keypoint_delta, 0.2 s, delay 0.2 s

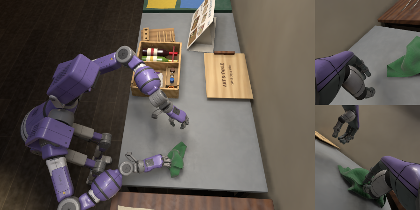R -2 1170 433, 63 77 13, 75 -64 16, 0, tips 16 44 122, 21 57 125, 4 55 124, -12 52 122. L 61 1102 611, 0 100 0, -96 0 27, 30, tips 15 -25 124, 21 -69 125, 4 -70 125, -13 -70 122. Base. Camera 1202, -4 83 56, 100 4 0

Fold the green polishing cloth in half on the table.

R506483498492505497493506497t501514494i499490496m500495498r500501500 L500500500496500501504500499t500500500i500500500m500501499r500500500
